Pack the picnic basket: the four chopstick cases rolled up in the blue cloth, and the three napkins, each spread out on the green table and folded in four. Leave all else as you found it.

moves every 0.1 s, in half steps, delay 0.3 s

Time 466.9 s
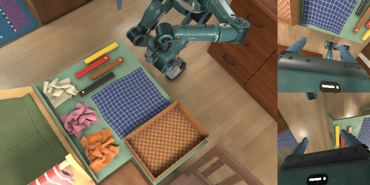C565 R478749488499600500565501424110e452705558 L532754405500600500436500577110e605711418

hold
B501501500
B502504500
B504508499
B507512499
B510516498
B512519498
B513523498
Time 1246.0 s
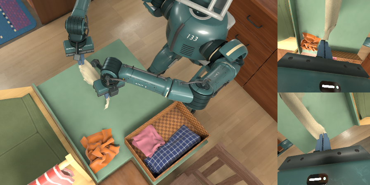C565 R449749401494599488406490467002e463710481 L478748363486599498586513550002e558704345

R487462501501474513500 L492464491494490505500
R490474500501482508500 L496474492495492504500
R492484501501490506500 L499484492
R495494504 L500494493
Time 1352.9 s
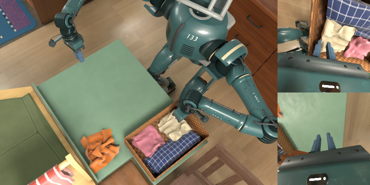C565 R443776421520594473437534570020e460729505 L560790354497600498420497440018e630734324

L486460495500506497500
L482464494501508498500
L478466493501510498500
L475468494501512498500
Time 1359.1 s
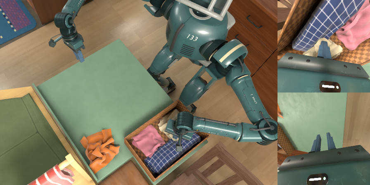C565 R443776421520594473437534570020e460729505 L553793333500600500408500539000e627736323

hold
hold
hold
L502502501
hold
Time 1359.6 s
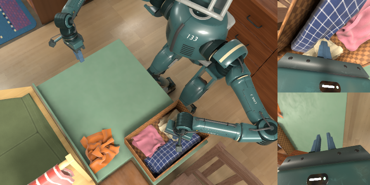C565 R443776421520594473437534570020e460729505 L553795333500600500408500539000e627737323

L500504500
hold
L500506500
L500506500
L500506500
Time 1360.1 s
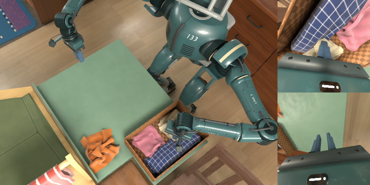C565 R443776421520594473437534570020e460729505 L553795333500600500408500539000e627737323

L500506500
L500508500
L500508500500502500500
L500500500500500500500
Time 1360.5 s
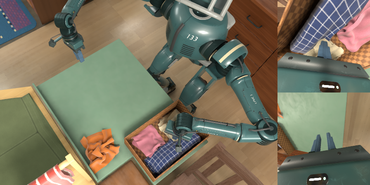C565 R443776421520594473437534570020e460729505 L553796333500600500408500539000e627737323

hold
L500500500
hold
hold
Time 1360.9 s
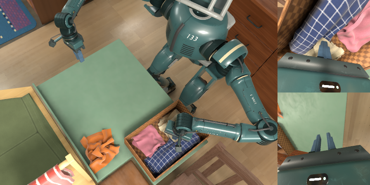C565 R443776421520594473437534570020e460729505 L553797333500600500408500539000e627737323

hold
L497500500500502500500
hold
L496500502
L495502504
L492502507
L491500506
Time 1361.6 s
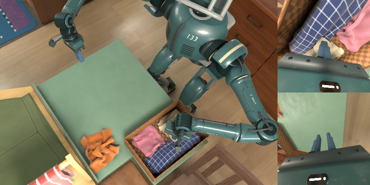C565 R443776421520594473437534570020e460729505 L553797333500600500408500539000e627737323

L491502506
L491502506
L492502507
L492502507
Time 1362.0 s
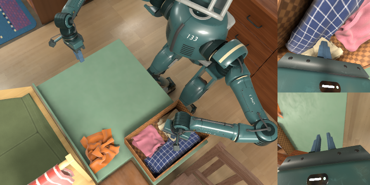C565 R443776421520594473437534570020e460729505 L551797334500600500408500539000e625737322

L491500506
L492500504
L496502502
L499500502
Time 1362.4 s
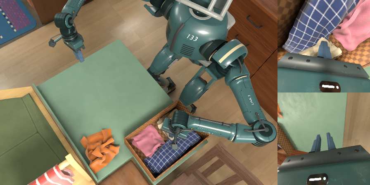C565 R443776421520594473437534570020e460729505 L549797336500600500408500539000e623737322

L499500502
hold
hold
hold
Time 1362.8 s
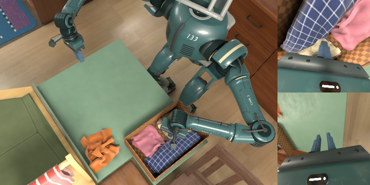C565 R443776421520594473437534570020e460729505 L548797336500600500408500539000e622737321

L500494500
L500488500
L500478500
L498468499
L498458499
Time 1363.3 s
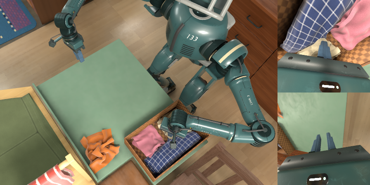C565 R443776421520594473437534570020e460729505 L548796336500600500408500539000e622737321

L497454500498500499500
L490452500
L483456503500502500510
L476458505500502500506
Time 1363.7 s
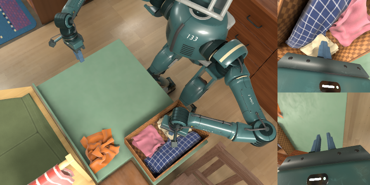C565 R443776421520594473437534570020e460729505 L548789336500600500408500539000e622736321

L474462505501502498508
L466464505
L464468506500502500506e462480497
L462472507500504500500e461480499
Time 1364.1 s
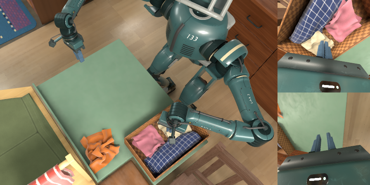C565 R443776421520594473437534570020e460729505 L544779337500600499408500540002e618733321

L461474509500504500504e457480501
L457478508
L455482507500502500504
L455486507
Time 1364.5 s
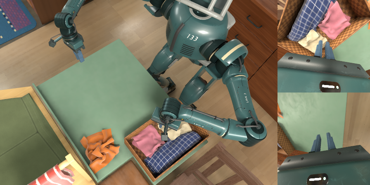C565 R443776421520594473437534570020e460729505 L536772338500600500409500542014e609729320

L455486507499504502503
L452488507
L452490507500504500503
L452492507
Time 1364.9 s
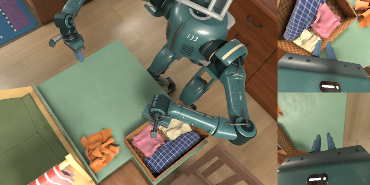C565 R443776421520594473437534570020e460729505 L527768340501600500410501544021e599726320

L452494507500502500503
L455496507499502502500
L464498506499502502503
L475500504
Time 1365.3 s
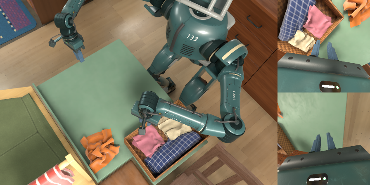C565 R443776421520594473437534570020e460729505 L516766341501600500411501546027e589724322

L485500504500502500500
L492500501
hold
hold
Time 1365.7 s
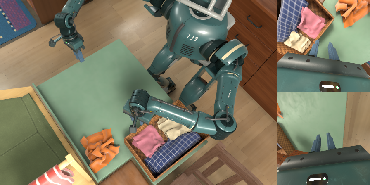C565 R443776421520594473437534570020e460729505 L509766342501600499412501547030e581724324

hold
L500500500502504501500
L498500499502508501500
L496502499500516500500
L491502498500524500500
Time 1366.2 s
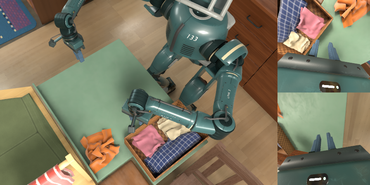C565 R443776421520594473437534570020e460729505 L509766342501600499412501548030e580724325

L490502497500530500500
L490502497500534500500
L488504499500536500500e492496504
L488504499499536502500
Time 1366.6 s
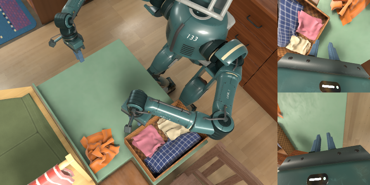C565 R443776421520594473437534570020e460729505 L507766342500600500420500560030e579724325

L488502499499536502500
L490502497500536500500
L490504497500536500500
L490504497500536500500
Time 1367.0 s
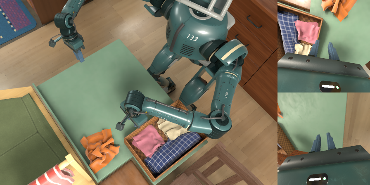C565 R443776421520594473437534570020e460729505 L505767342500600500439500579030e577724326

L491504498500536500500
L491504498500536500500
L490504497500536500500
L490504497500536500500
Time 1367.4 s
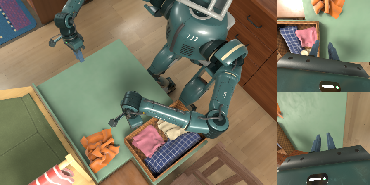C565 R443776421520594473437534570020e460729505 L503767341500600500463500593030e575725326

L490504497500536500500
L491504498500536500500
L491504498500536500500e492498504
L490504497500536500500e492498504
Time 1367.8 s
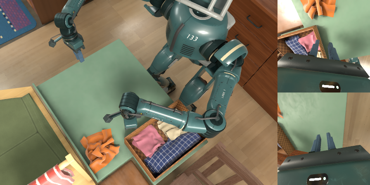C565 R443776421520594473437534570020e460729505 L501768340500600500489500599030e573726327

L490504497503536500500e492500504
L491506498503536500500
L491506498501536498500
L491504498501536498500
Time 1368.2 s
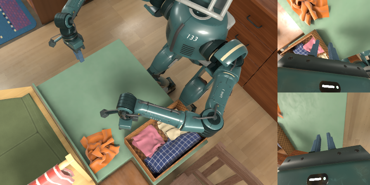C565 R443776421520594473437534570020e460729505 L499769340501600500517500599030e571727328

L491504498501534498500
L491506498503536500500
L492506497503536500500
L492506497501534498500
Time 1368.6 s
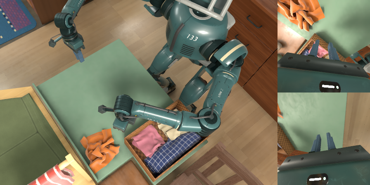C565 R443776421520594473437534570020e460729505 L497770339502600501543498590030e569727329

L494504498501532498500
L496504499503528500500
L497504498503520500500
L497502498500512500500
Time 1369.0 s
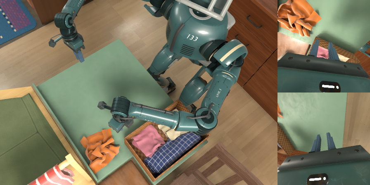C565 R443776421520594473437534570020e460729505 L495771339504600502565496576030e567729330

hold
hold
hold
L500500500500504500500
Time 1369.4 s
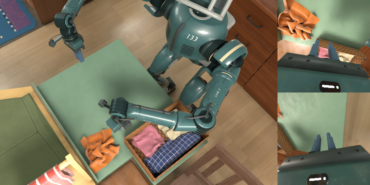C565 R443776421520594473437534570020e460729505 L494772339504600503574495567030e566730330

L497502500500508500500
L496504499503516500500
L496506499503524500500e495496504
L494506498503530500500
L491506498503534500500
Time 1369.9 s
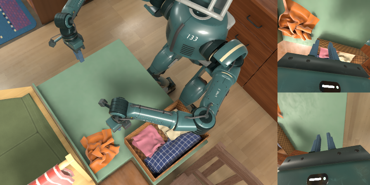C565 R443776421520594473437534570020e460729505 L494772339504600503576495564030e565730330

L491508498503536500500
L493508500503536500500
L493506500504534501500
L491508498504534501500
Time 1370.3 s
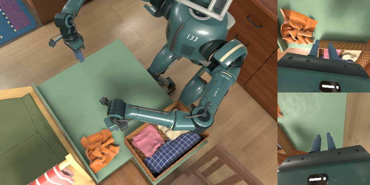C565 R443776421520594473437534570020e460729505 L493773338505600504588493547030e564730331

L492508497503536500500
L493508500503536500500
L493506500504536501500
L491506498504534501500
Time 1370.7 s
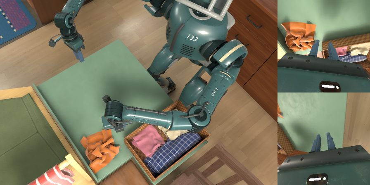C565 R443776421520594473437534570020e460729505 L491775338507600505597492521030e561731333

L491506498504534501500
L493508500504536501500e492496507
L493508500504536501500
L493506500504536501500
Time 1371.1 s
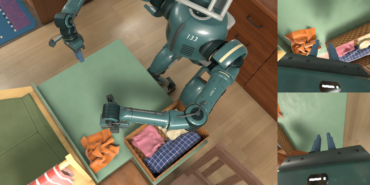C565 R443776421520594473437534570020e460729505 L489776338508599506600492494030e559732334

L493506500504534501500
L493506500504534501500
L493506500507536500500
L493506500507536500500
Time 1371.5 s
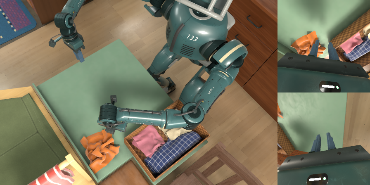C565 R443776421520594473437534570020e460729505 L488778338510599507594493467030e557732336

L493506500504534501500
L493506500504534501500
L493506500507532500500
L493504500506526499500
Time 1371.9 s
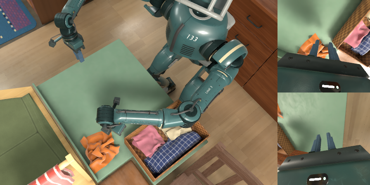C565 R443776421520594473437534570020e460729505 L486779338512599509582496443030e554733338

L496504499503518500500
L498502499502510501500
L500500500502506501500
L500500500
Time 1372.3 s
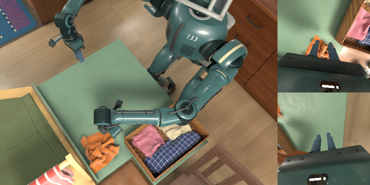C565 R443776421520594473437534570020e460729505 L484780338514598510567498426030e551734341

hold
hold
L499504502499500502500
L496508502
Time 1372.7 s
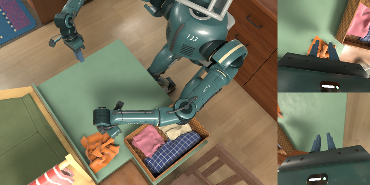C565 R443776421520594473437534570020e460729505 L484781337514598511562500422030e551735341

L492514504496500505500
L488520509495500506500
L487524511494502508500
L486528509493502510500
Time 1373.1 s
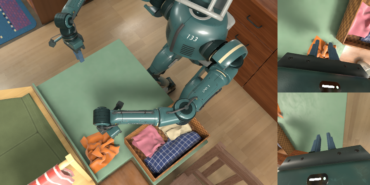C565 R443776421520594473437534570020e460729505 L484782338513599510563500422030e551735341

L484530508493502510500e505508496
L484530508494502508500e502506497
L486526509496502509500
L488522509496502509500
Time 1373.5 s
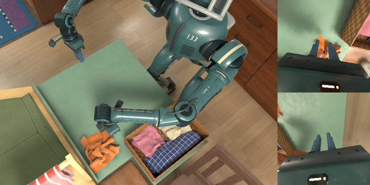C565 R443776421520594473437534570020e460729505 L481787340507600505562500421030e552737340

L491516506
L495510504498500503500
hold
hold
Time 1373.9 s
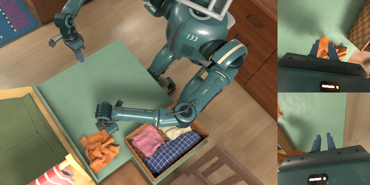C565 R443776421520594473437534570020e460729505 L478793341501600501560500420030e552739339

hold
L499504502
L500508500
L500516500
L500522500
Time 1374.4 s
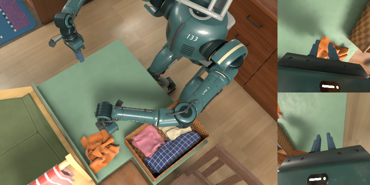C565 R443776421520594473437534570020e460729505 L477794342500600500561500420030e552740339

L499524502
L499522502
L500518500
L500512500
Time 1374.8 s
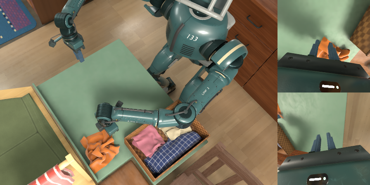C565 R443776421520594473437534570020e460729505 L477797342500600500561500420030e552742339

hold
hold
hold
L500502500
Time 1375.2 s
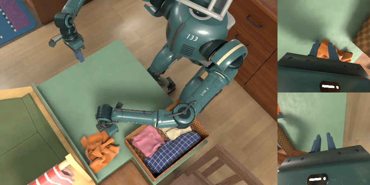C565 R443776421520594473437534570020e460729505 L477801342500600500561500420030e552744340

L500506500
L500510500
L500512500
L500512500
L500514500
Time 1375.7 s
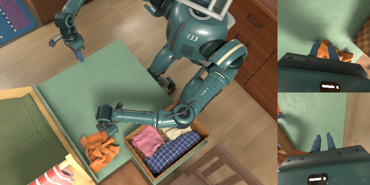C565 R443776421520594473437534570020e460729505 L477802342500600500561500420030e552744340

hold
L500512500
L500510500
hold
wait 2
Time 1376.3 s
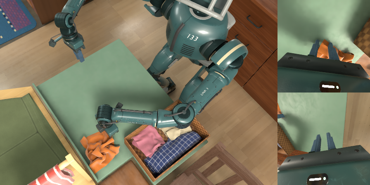C565 R443776421520594473437534570020e460729505 L477802342500600499561500420031e552744340

L500508500501500498497
hold
L500508500502502501496
hold
L502508501500500500496
hold
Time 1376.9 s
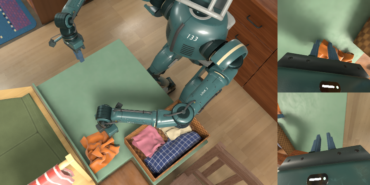C565 R443776421520594473437534570020e460729505 L477802342500600499561499420024e551744340

hold
hold
L500510503503500500496
hold
hold
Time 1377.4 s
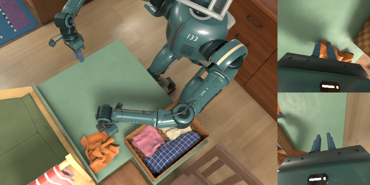C565 R443776421520594473437534570020e460729505 L477802342500600499560499420020e552744340

L502508501
L502508501501500498495
hold
hold
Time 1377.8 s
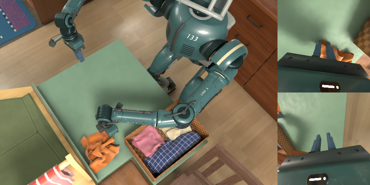C565 R443776421520594473437534570020e460729505 L477802342500600500560500420017e552744340

L500510500
L500510500500500500497
L502508501500500500505
L502508501
L500510500501500498490
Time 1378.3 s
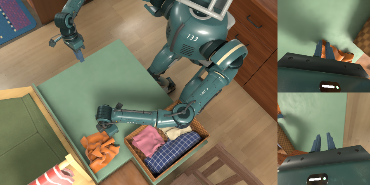C565 R443776421520594473437534570020e460729505 L477802342500600500560500420013e552744340

L502510501501500498497
L503508500500500500506
hold
L501510498501500498495
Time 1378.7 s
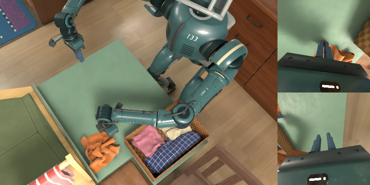C565 R443776421520594473437534570020e460729505 L477802342500600500560500420001e552744340

hold
hold
L502508501
hold
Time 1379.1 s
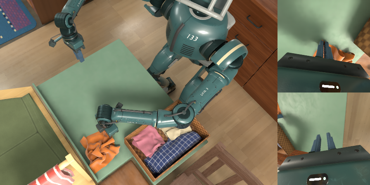C565 R443776421520594473437534570020e460729505 L477802342500600500560500420003e552744340

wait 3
L500510500
hold
hold
L502508501
L502504501
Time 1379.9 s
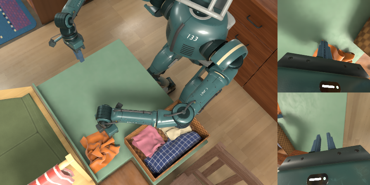C565 R443776421520594473437534570020e460729505 L477802342500600500560500420001e552744340

L503500502
L504494505
L504488505
L502484504
L502488501502500501500
L502494501
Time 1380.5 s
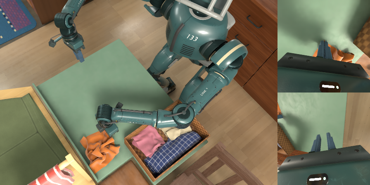C565 R443776421520594473437534570020e460729505 L477802342500600500560500420001e552744340

hold
L499498502
hold
hold
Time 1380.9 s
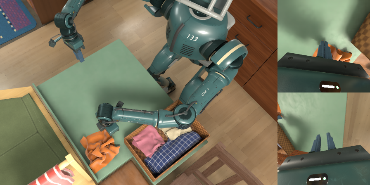C565 R443776421520594473437534570020e460729505 L478799343500600501560500420001e553743339

hold
L499500504
L498498509
L499496519
L498494526
